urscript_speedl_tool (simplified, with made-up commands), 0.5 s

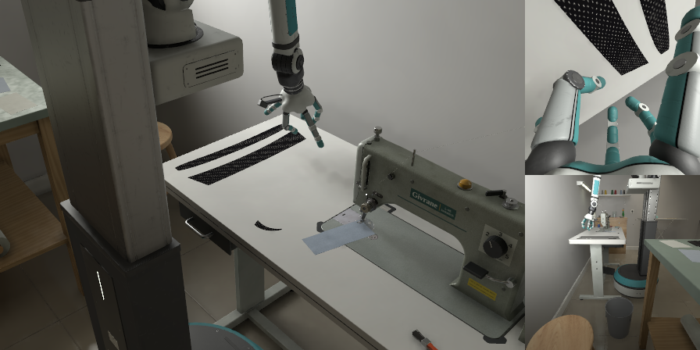R 112 766 1467, 20 93 32, 71 -36 61, 45, tips 0 -31 146, 112 -36 130, 18 24 146, -18 25 146, -113 -37 129. Camera 1610, 0 54 84, 100 1 0

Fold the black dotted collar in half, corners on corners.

speedl(in_tool([0.016, 0.002, 0.018, 0.12, -0.03, 0.00]), a=5)
rq_move(182)
set_thumb([0.000, 0.000, 0.000])
set_index([0.000, 0.000, 0.000])
set_middle([0.000, 0.000, 0.000])
set_ring([0.000, 0.000, 0.000])
set_little([0.000, 0.000, 0.000])
